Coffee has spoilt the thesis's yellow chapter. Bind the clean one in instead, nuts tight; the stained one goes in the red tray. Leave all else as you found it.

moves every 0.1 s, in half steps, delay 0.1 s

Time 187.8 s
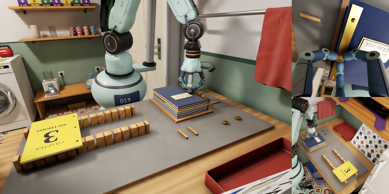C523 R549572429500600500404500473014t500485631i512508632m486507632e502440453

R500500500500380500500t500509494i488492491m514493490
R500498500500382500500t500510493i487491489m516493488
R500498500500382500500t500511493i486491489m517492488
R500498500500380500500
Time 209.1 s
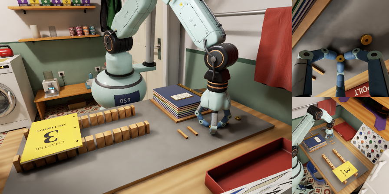C523 R556588377500600500567500426020t500482632i515510633m486509632e513467424

Rt500496500i505502500m495502500
Ri502500501
R500494500
R500476500
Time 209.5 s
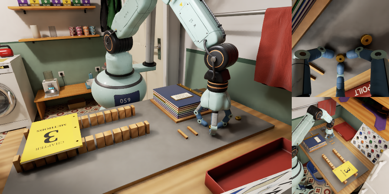C523 R556588377500600500567500426031t500476632i520512632m480512632e513467424

R500454500
R500432500
R498416505
R492410518
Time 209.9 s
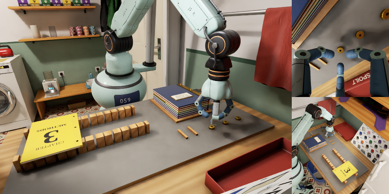C523 R555577377500600500567500426031t500476632i520512633m480512632e510462427

R483422539501504502500
R474448564503512501500
R468474583503516501500
R464486589503516503500
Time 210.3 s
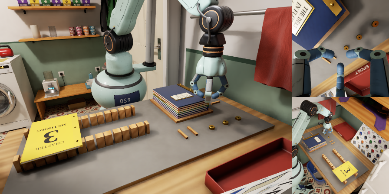C523 R551562387500600500563500422031t500476632i520512633m480512632e504450436

R462490590503516503500
R462492590504516500500
R461492593504516500500
R463492592503514503500
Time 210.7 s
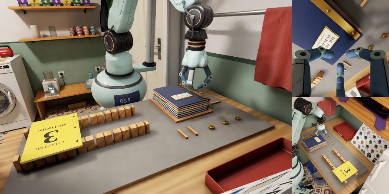C523 R544560407500600502553502415031t500476632i520512633m480512632e496440447

R464492589503514503500
R465494585503514503500
R468494573504514500500
R478494554504510500500
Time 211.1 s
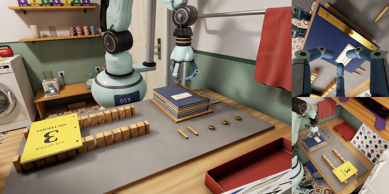C523 R536559426499600503543503410031t500476632i520512633m480512632e488434457

R486496536503506501500
hold
R499500503
hold
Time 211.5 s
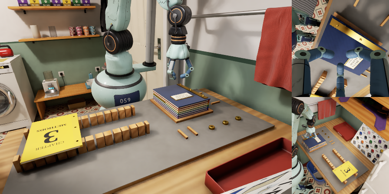C523 R533558433499600504540504408031t500476632i520512633m480512632e484432462

hold
Rt500499502i502501501m498501502
Rt500483509i516509509m485509510
Rt500451511i543525512m457525513
Rt500430500i563536500m437536500
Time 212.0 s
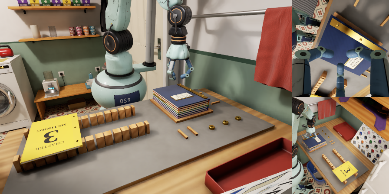C523 R533558433499600505540505408038t500473635i523513635m477514635e484432461

Rt500434487i557533489m443533489
Rt500460484i536521485m463521484
Rt500482489i518511488m482510488
Rt500494495
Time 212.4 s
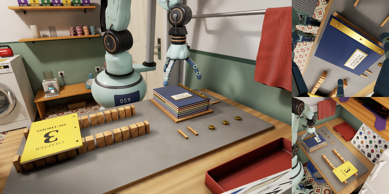C523 R533558433499600505540505408142t500397632i588551635m412551635e484432461

Rt500498498
R500508500t500501500i500499501m501500500
R497524497t500504503i494496505m505497504
R493542494t500501501i499499501m501500501
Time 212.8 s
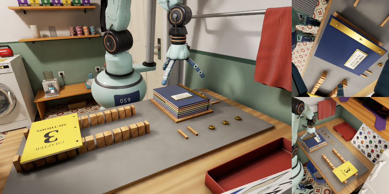C523 R533559433499600505540505408142t500391627i595555629m405554629e485432461

R493556492t500505504i493496505m506496505
R493556492t500501500i501501498m499500499
R496546495
R497532499
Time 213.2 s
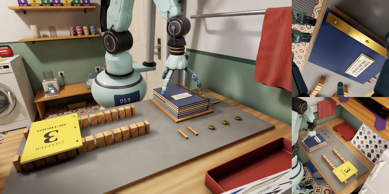C523 R532570431498600505540505408142t500396631i589552634m410552633e492436455

R498528501t500499500
R500522500
R500512500
hold
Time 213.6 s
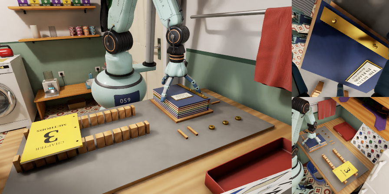C523 R532576431498600505540505408142t500394630i591553632m408553631e496438452

hold
hold
Rt500510509i491495507m509495507
Rt500513510i489493508m511494508
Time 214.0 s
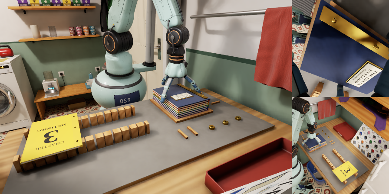C523 R532576431498600505540505408142t500394630i591553632m408553631e496439452

Rt500514510i490494508m511494508
Rt500514509i503502497m497502497
Rt500511507
Rt500501500i490495506m510495506
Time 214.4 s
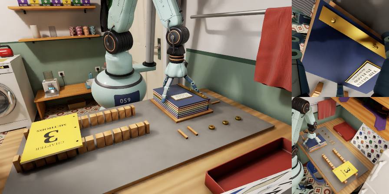C523 R532576431499600505540505408142t500409641i586549636m414549636e496438452

Rt500508502i475486513m525486513
Rt500520504i461477515m539478515
Rt500526506i455475513m545476513
Rt500521504i454478512m546478511
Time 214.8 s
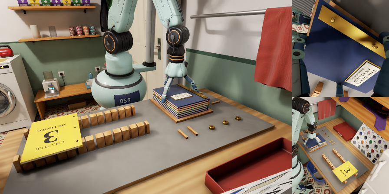C523 R532576431499600504540505408142t500420645i584544638m417544638e496438452

Rm545480511
Ri454480511
hold
Ri455481512m545482511
hold
R500500500
R500494500498500501500
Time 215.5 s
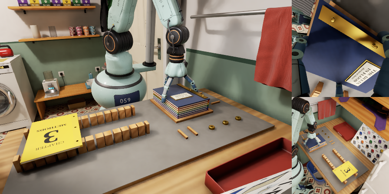C523 R532576431499600504540505408142t500422646i583543638m418542639e496438452

R500486500t500520504i454482511
R500474500
R500466500
R500460500
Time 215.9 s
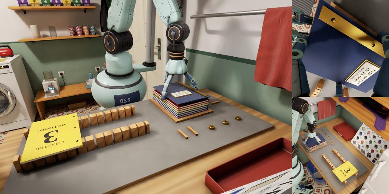C523 R532572431498600504540504408142t500421646i582543639m418542639e494437454

R500466500i454483511m545483511
R500480500
hold
hold
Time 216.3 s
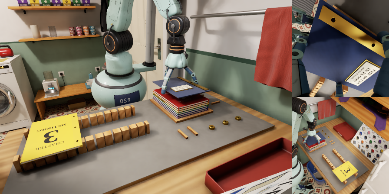C523 R532567431498600504540504408142t500422646i582543639m418542639e489434457

R485498489
R465494477
R442494463499500498500i454484511m546484511
R426496450
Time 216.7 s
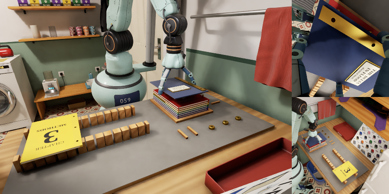C523 R527566428499600504540504408142t500422646i582543639m418542639e487434457

R418496444
R413498442
R413500442
R413498442
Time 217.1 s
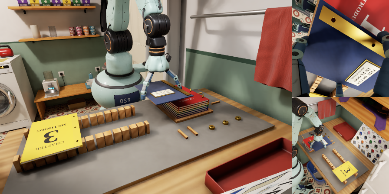C523 R508566416500600504540504408142t500422646i582543639m418542639e481433456

R413498442
R413500442
R412500440t500518504i453484511m546484511
R412500440
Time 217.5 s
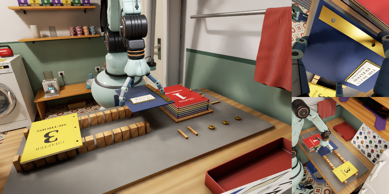C523 R490566404500600504540504408142t500422646i582543639m418542639e477433452

R418500444
R426504450
R447516463
R468530478498502501500
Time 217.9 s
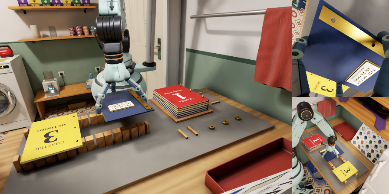C523 R473567393500600504540504408142t500422646i582543639m418542639e473436446

R486538491
R494540496
R499538498
R500534500i453485511m546485511
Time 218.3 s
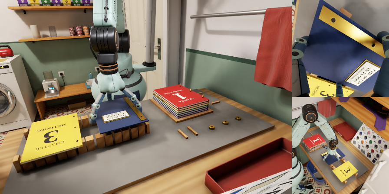C523 R470575391499600504539504408142t500421646i582543639m418542639e472440438

R500520500
hold
hold
R501498502
Rt500517504i452486511
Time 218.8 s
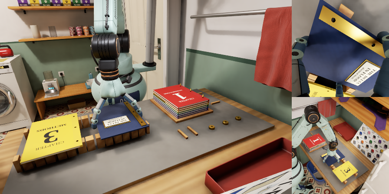C523 R470579391499600504539504408142t500422646i582543639m418542639e472442434

R500502500
R500506500
R500508500
R500510500
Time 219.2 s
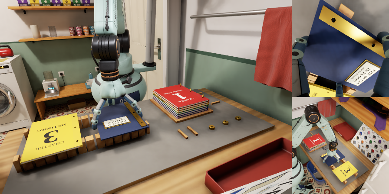C523 R470580391499600504539504408142t500421646i582544639m418542639e472442433

R500508500m547486511
R500498500
hold
hold
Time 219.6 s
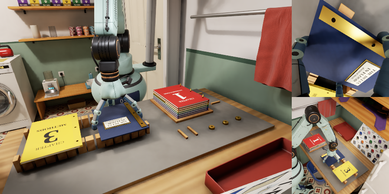C523 R470580391499600504539504408142t500422646i582544639m418542639e472443433

hold
Rt500516504
hold
Rt500509502i475490509m525490509
Rt500501500i498499501m502499501
Rt500498499i502501499m498501499
R500500500t500496498i503502498m497502498
Rt500484491i508506495m492506495
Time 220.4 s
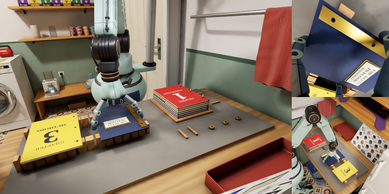C523 R470580391499600504539504408142t500419645i585545637m415544637e472443433

Rt500474483i512510491m489511491
Rt500479486i510510491m490510491
Rt500489493i503504497m497505497
Ri497500502m502500501
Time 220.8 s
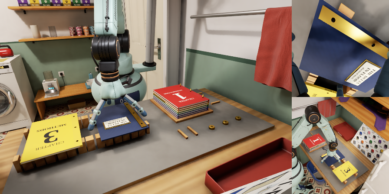C523 R470580391499600503539503408142t500395630i596554629m405554629e472443433

hold
R500490500i497499502
R500472500
R503448503t500504504i497498502m505498503
R509424505i496498502
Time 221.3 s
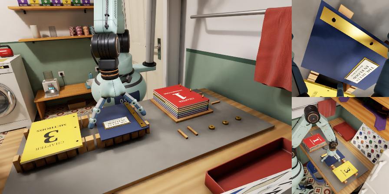C523 R470577391499600503539503408142t500394630i592553631m407553631e472441435

R528424517t500503502i499499501m502499502
R558452539t500509505i490494507m511494507
R583478553t500501500i499499500m501500500
R591492557
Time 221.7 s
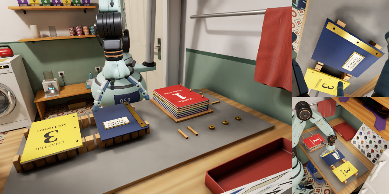C523 R476563395499600503539503408142t500399634i589551634m412551635e473434449

R592496558502498499500i503502497
R590496559t500498499
R590496559
R593498560
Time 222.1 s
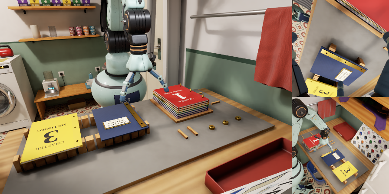C523 R496562407498600503540503408142t500399633i587550634m413551634e477432457

R594496558
R594496558499500498500
R592496558
R589498557
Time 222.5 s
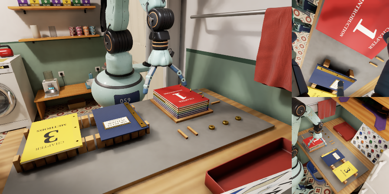C523 R516561420498600502540503408142t500398633i587550634m413551634e480431460

R577498549
R557498536
R537498522
R517500510
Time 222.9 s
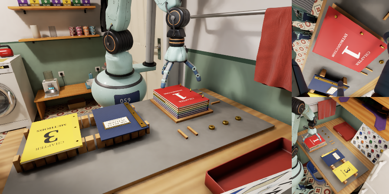C523 R532560430498600502540503408142t500398633i587550634m413551634e485432460

hold
hold
R497518497
R493534494
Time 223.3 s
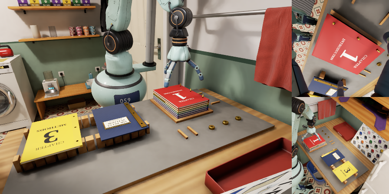C523 R534560431499600502540503408142t500398633i587550634m413551634e486433460

R492544490
R492548490
R494542496500498500500
R497532499
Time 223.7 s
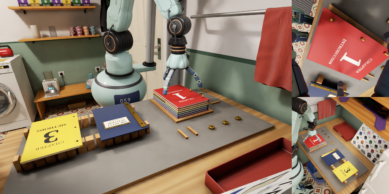C523 R533569429499600503540503408142t500398633i587550634m413551634e491435456

R500526500
R500524500
hold
R500504500
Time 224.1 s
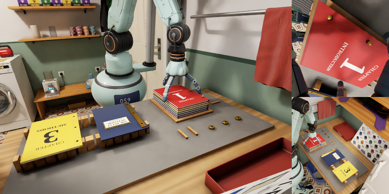C523 R533575429499600503541503409142t500398633i587550634m413551634e496438452

hold
hold
Rt500507505i494497505m505496505
Rt500513509i489494509m511493509
Rt500512509m510494508
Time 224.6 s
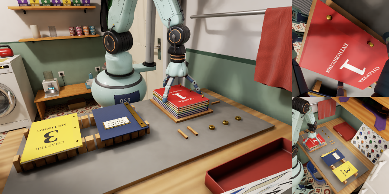C523 R533576429499600503541503409142t500402636i585549636m415549636e496438452

Rt500510507i489494508m508495506
Rt500501501i497499502m503499502
Rt500500499i492496504m508496504
R498502501t500505501i484492507m517492508
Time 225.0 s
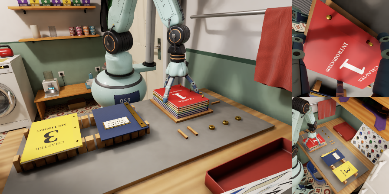C523 R533575429499600503541503409142t500411643i582546640m417547639e496438452

Rt500512504i476487509m524487510
hold
Rm523489509
Ri478490508m524490509
hold
Ri477491508
hold
R500496500
R500488500499502498500
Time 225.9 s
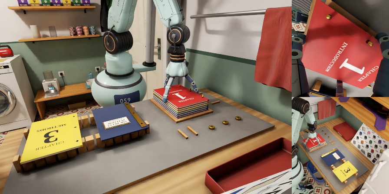C523 R532575429499600502541503409142t500413643i580544641m419544640e496438452

R500480500
R500474500
R500470500
R500470500
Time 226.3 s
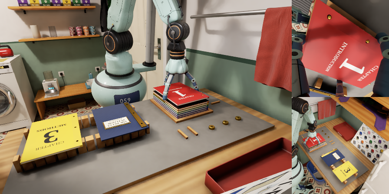C523 R532572429500600502540502408142t500413643i580544641m419544640e493436454

R500480500
Rm523492508
hold
hold
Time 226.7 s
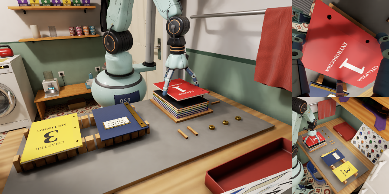C523 R532567429500600502540502408142t500413643i580544641m419544640e490435456

R485496489
R468494478
R447494465498500501500
R432496454
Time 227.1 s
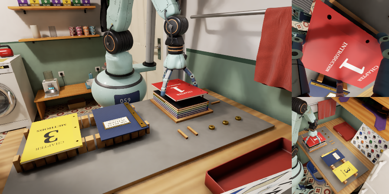C523 R529567427500600502540502408142t500413643i580544641m419544640e488434456

R421498447i476492509m524492509
R418498444
R415500443500500500500
R415500443
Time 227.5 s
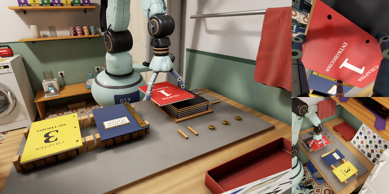C523 R513566416500600502540502408142t500413643i580544641m419544640e482433455

R415500443
R416500445
R415500443
R417500442
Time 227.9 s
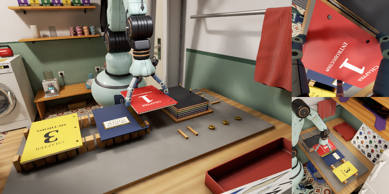C523 R495567404501600503540502408142t500413643i580544641m419544640e478434452

R420500444
R421502447
R438510458
R456522470
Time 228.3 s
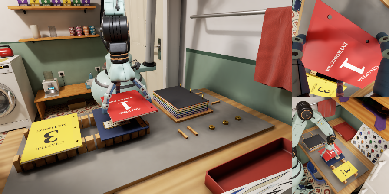C523 R477567393501600502540502408142t500413643i580544641m419544640e474436445

R476534484
R493538494
R498534501
R500524500i475492509m524493509
